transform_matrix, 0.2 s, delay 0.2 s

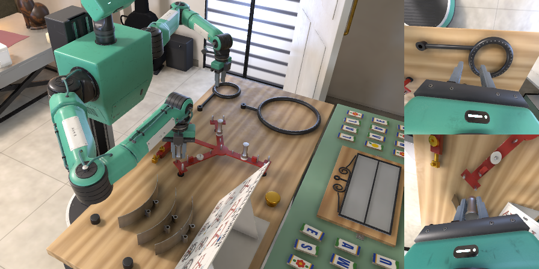R 447 -132 133, 0 -2 -100, 88 48 -1, 24. L 315 474 89, 0 0 -100, 13 99 0, 40. Base. Camera 968 -973 1006, -36 70 -62, 88 48 3
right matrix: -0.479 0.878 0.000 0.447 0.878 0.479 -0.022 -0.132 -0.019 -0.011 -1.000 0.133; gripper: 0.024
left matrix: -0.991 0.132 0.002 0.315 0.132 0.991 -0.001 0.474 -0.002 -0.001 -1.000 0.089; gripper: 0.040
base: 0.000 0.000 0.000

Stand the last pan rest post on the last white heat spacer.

right matrix: -0.877 0.481 0.011 0.472 0.480 0.877 -0.018 -0.045 -0.019 -0.010 -1.000 0.119; gripper: 0.000
